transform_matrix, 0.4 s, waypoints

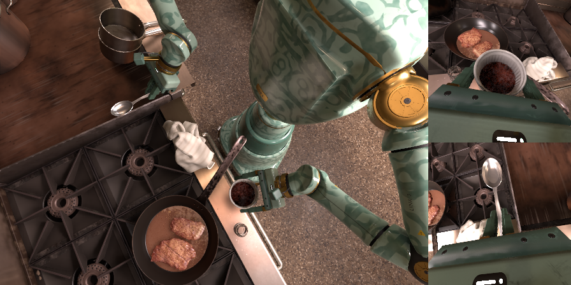R 448 -169 1141, 61 1 -80, 0 -100 -1, 10. L 348 239 1084, 79 -29 -54, -34 -94 1, 88. Camera 451 241 1907, -13 -22 -97, -87 48 1
right matrix: 0.796 0.005 0.605 0.448 -0.003 -1.000 0.011 -0.169 0.605 -0.010 -0.796 1.141; gripper: 0.010
left matrix: 0.511 -0.336 0.792 0.348 -0.171 -0.942 -0.289 0.239 0.843 0.012 -0.538 1.084; gripper: 0.088

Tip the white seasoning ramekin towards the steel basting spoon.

right matrix: 0.796 0.003 0.605 0.446 -0.003 -1.000 0.009 -0.170 0.605 -0.010 -0.796 1.148; gripper: 0.000
left matrix: 0.509 -0.335 0.793 0.348 -0.170 -0.942 -0.289 0.239 0.844 0.012 -0.536 1.091; gripper: 0.076
